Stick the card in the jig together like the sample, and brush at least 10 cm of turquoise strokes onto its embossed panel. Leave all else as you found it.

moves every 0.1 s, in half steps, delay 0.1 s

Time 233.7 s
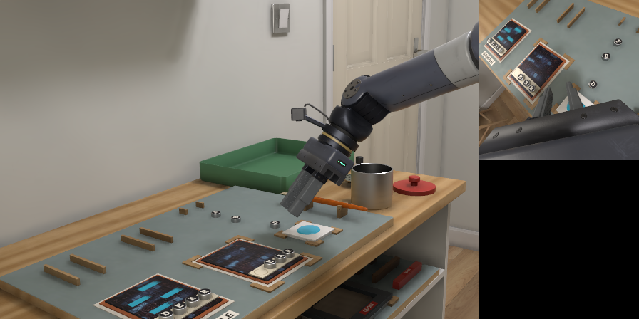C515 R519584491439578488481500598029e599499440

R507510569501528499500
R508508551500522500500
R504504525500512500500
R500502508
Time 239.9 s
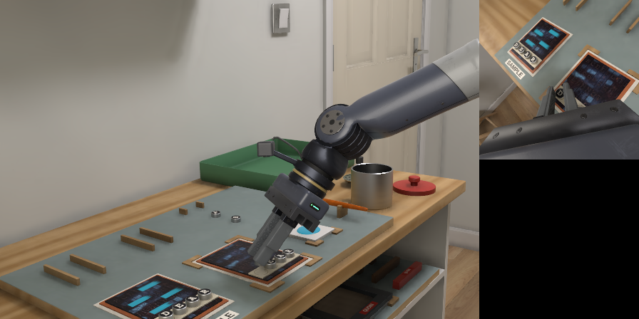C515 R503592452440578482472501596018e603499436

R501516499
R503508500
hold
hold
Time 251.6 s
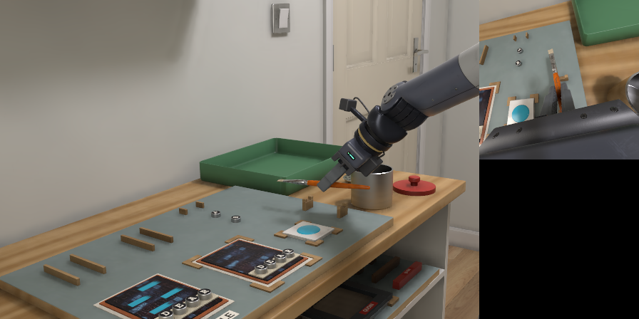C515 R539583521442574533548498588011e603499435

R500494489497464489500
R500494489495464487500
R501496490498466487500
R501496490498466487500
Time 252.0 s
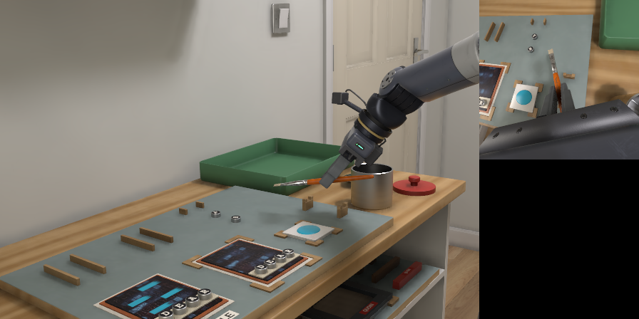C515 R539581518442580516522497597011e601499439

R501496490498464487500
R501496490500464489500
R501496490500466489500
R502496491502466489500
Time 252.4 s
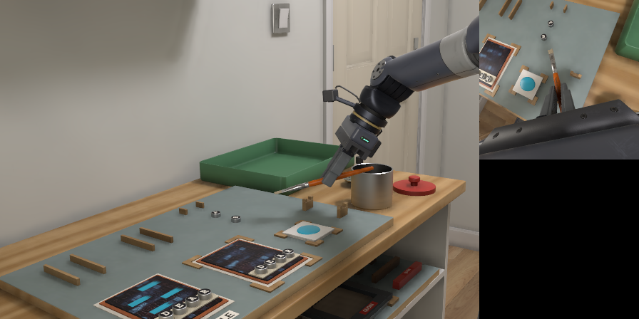C515 R540581516448585500495497600011e599499444

R504496490502466489500
R504496490502466489500
R502496491502464489500
R504496493504464490500
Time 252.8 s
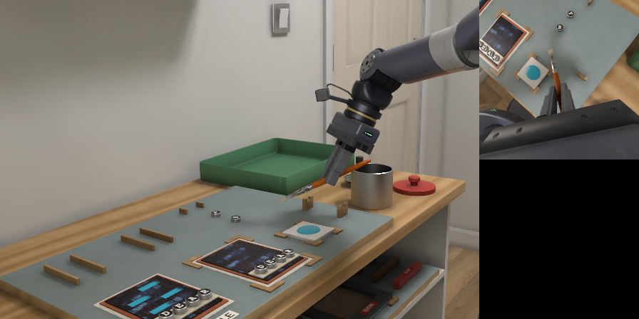C515 R540580514457589489469496595011e597499448

R504496493505464488500
R504496493505466488500
R504496493505466488500
R504496493507464490500
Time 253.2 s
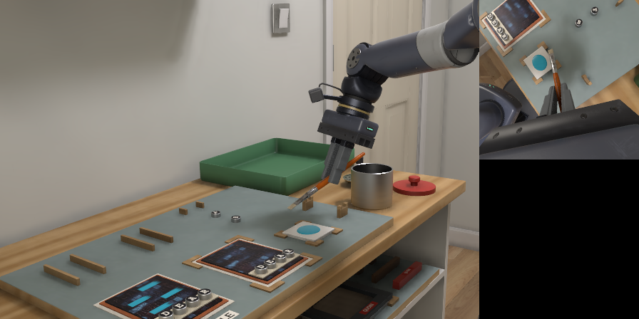C515 R541579513468593483445497583011e595500451

R504496493507464490500
R504496496505468491500
R504498496505474491500
R503498497503482494500
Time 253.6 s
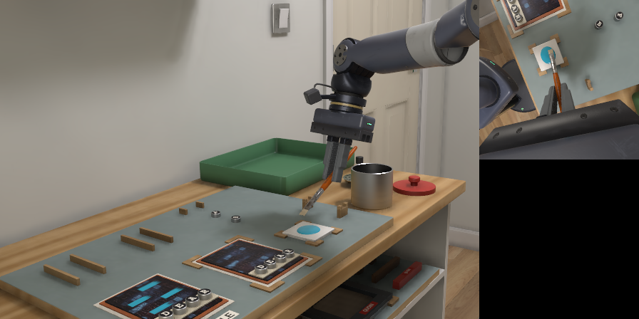C515 R542578511480596480426498567011e593500452

hold
R500498500500498500500
hold
hold
hold
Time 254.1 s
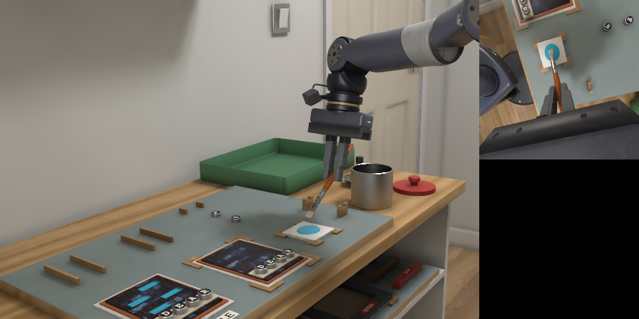C515 R542578511483596480422499562011e593500452

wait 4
R496516504
R492532509
R492536509501500499500
R495530506
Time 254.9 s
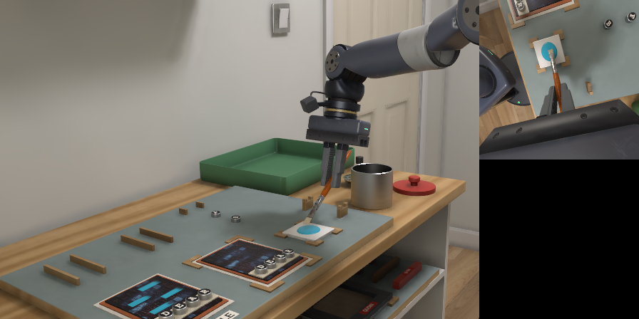C515 R541583513483597480422499562011e591501455

R497516503
R500506500
hold
R499498499
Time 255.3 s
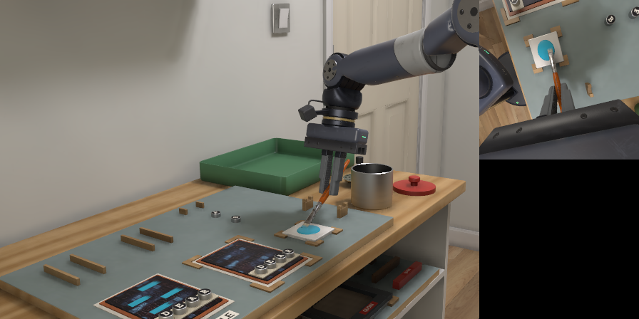C515 R541585513483597480422499562011e590501456

R491482495
R480466487
R454470471
R426486453
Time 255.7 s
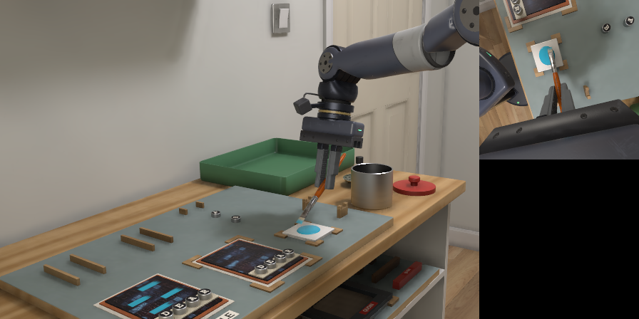C515 R535580510483597481422499562011e590501454

R413496444
R413498444
R413500444
R414500445
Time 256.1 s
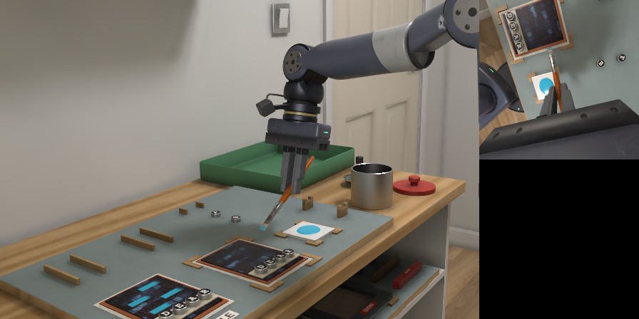C515 R516580498484597481422499562011e584502453

R430500457
R452500469
R477500484
hold
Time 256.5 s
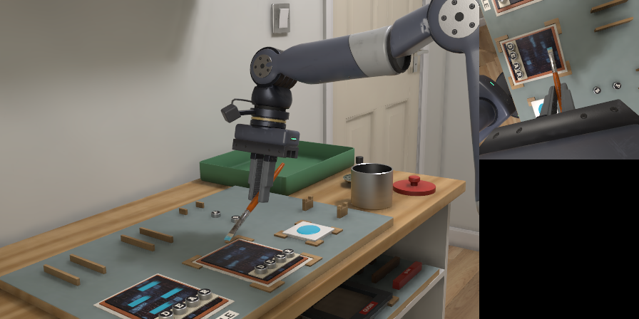C515 R505580491484597481422499562011e580503453

R500498500499500501500
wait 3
R501500501
hold
hold
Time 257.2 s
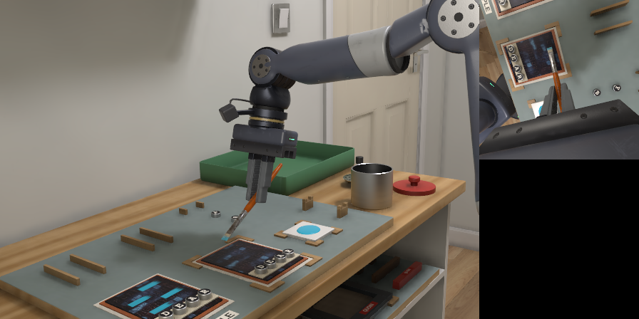C515 R505580491483597480422499562011e580503453

R504512501
R507526501
R506530500
R506524500
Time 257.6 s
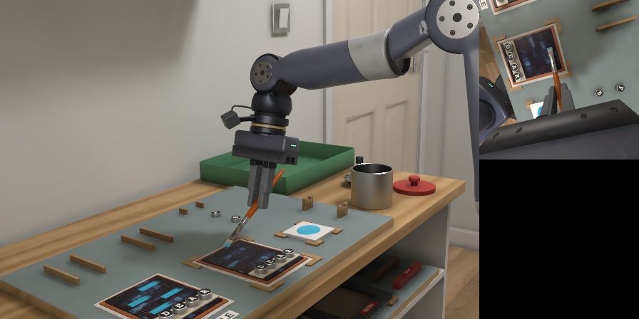C515 R506585491483597480422499562011e579503454

R510514507
R513504515
R516500521
R518500522503500500500
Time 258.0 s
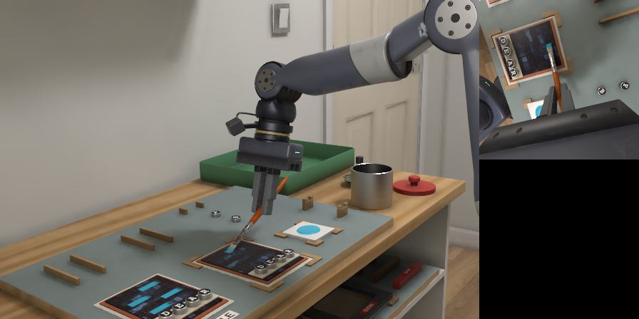C515 R508586494483596480422499562011e580503455

R518502522
R519502520
R519502520
R516498518
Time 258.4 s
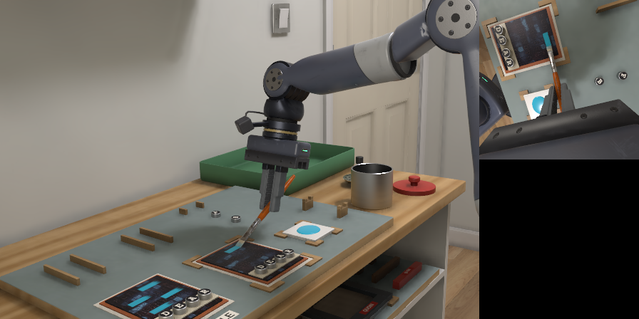C515 R512587498482596481422498562011e581503456

R516482515
R522466512
R548470522
R576488535
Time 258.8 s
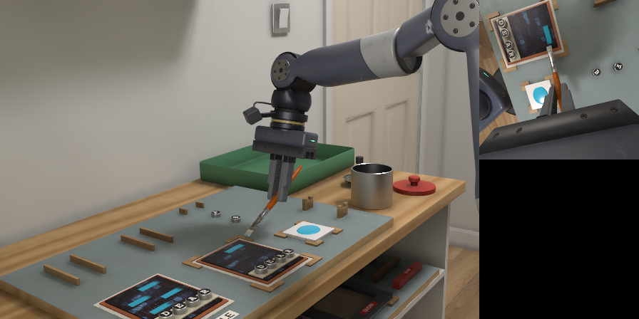C515 R518582502483597481422498562011e584502455

R592498542
R592502542
R584506539
R571514533
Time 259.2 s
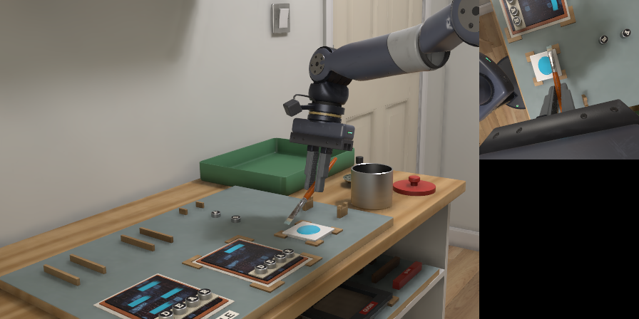C515 R537582511482596481422498562011e590501454

R542524520
R516530506
R501522501
hold
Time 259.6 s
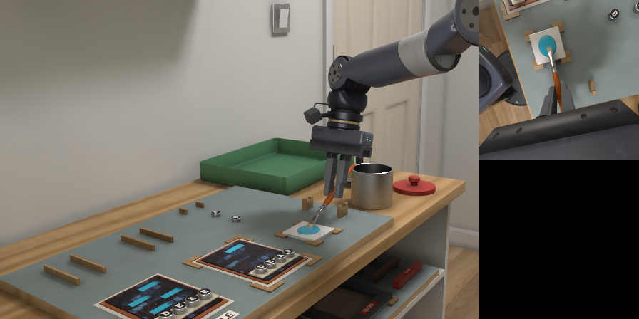C515 R543587513482597481422498562011e591501456

hold
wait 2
R491480492
R479464481
R453470459
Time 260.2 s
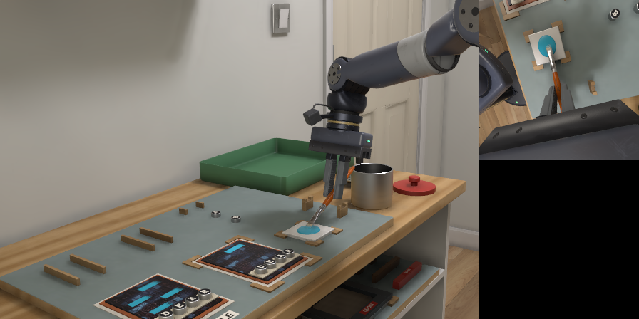C515 R541585512483597481422498562011e591501454

R428488439
R417498428
R418500427
R419502428
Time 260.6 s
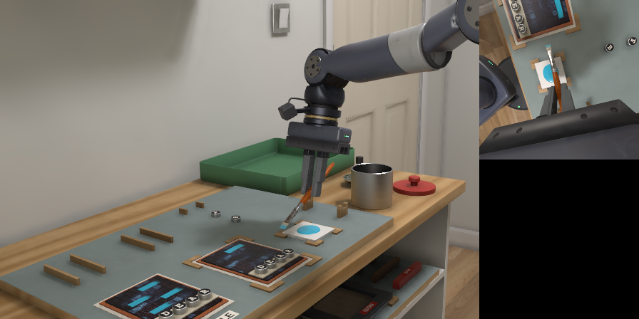C515 R524582497483597481422499562011e589500450

R418502430
R421506432
R430512440
R458522463
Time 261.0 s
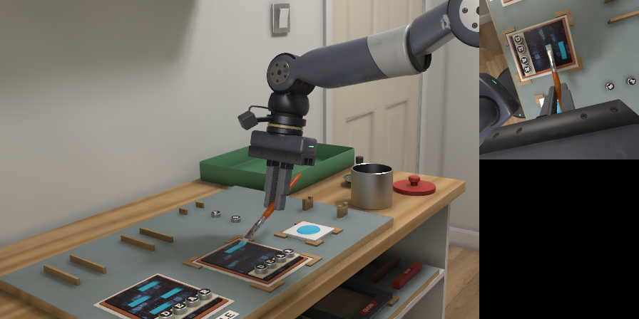C515 R509584484484597481422499562011e583501449

R487530488
R506524508
R515510516
R518502522
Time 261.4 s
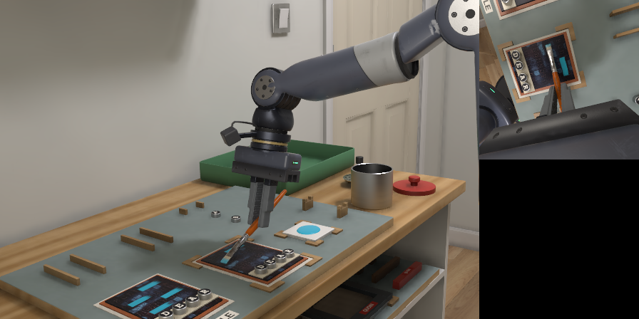C515 R506589482483597481422498562011e582502450

R519500523
R519500523
R519500520
R518502519
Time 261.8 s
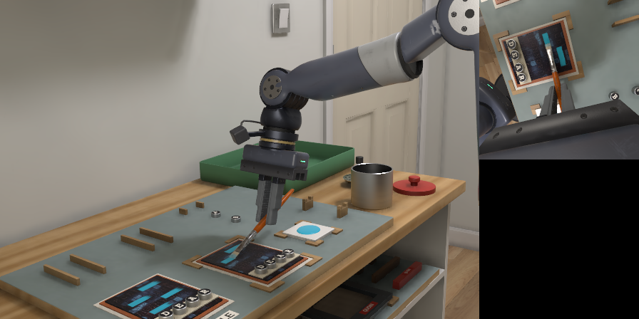C515 R510589487482597481422498562011e583502451

R516498518
R513484515501500499500
R516468515
R538470527503500497500
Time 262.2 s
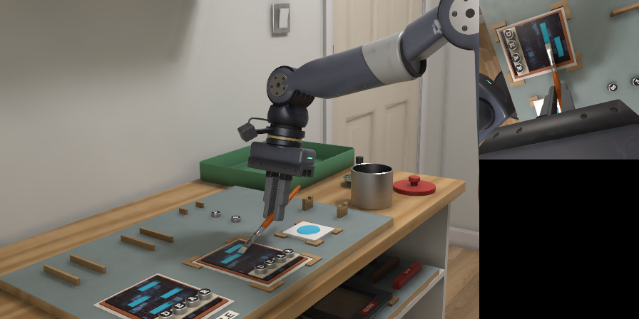C515 R513587490483597481422498562011e584501451

R561480543504500496500
R573490551504500496500
R576494554504500496500
R577498555504500496500
